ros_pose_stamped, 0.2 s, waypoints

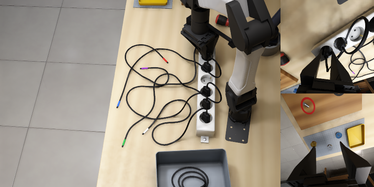R 398 -296 967, -5 2 -100, -2 100 2, 75. L 189 119 911, -3 0 -100, 62 79 -1, 30. Camera 147 1047 2074, 17 -52 -83, -97 -22 -6
right_pose: {position: {x: 0.3983, y: -0.2960, z: 0.9669}, orientation: {x: 0.009, y: -1.000, z: -0.012, w: 0.023}}
right_gripper: {position: 0.0750}
left_pose: {position: {x: 0.1886, y: 0.1195, z: 0.9112}, orientation: {x: -0.325, y: -0.945, z: 0.002, w: 0.013}}
left_gripper: {position: 0.0299}

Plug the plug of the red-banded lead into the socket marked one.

left_pose: {position: {x: 0.1891, y: 0.1192, z: 0.9163}, orientation: {x: -0.325, y: -0.945, z: 0.000, w: 0.015}}
left_gripper: {position: 0.0294}
